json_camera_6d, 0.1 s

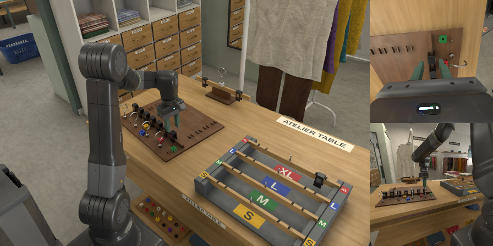R -53 16 1233, 5 80 59, -77 41 -49, 38. Base. Camera 834, -5 -80 -59
{"arm": {"position": [-0.053, 0.016, 1.233], "rotation": [0.641, 0.426, -0.638, -0.765, 0.415, -0.492], "gripper": 0.038}, "base": [0.000, 0.000, 0.000]}

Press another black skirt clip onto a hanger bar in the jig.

{"arm": {"position": [-0.053, 0.016, 1.233], "rotation": [0.642, 0.426, -0.638, -0.765, 0.415, -0.493], "gripper": 0.038}, "base": [0.000, 0.000, 0.000]}
